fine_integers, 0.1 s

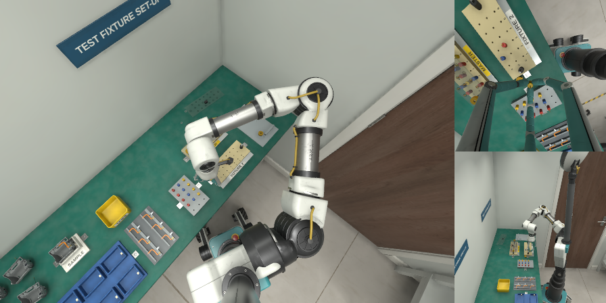R 364 -47 99, 0 0 -100, -78 62 0, 8, tips 0 -10 199, 9 5 199, -9 5 199. Base. Camera 154 -27 936, 33 -15 -93, -42 -91 0
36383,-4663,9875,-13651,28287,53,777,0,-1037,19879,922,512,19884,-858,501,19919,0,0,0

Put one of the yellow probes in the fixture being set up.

41437,-10840,9887,-13526,28345,75,0,0,-537,19679,158,31,19583,-109,54,19614,-1,-16,1
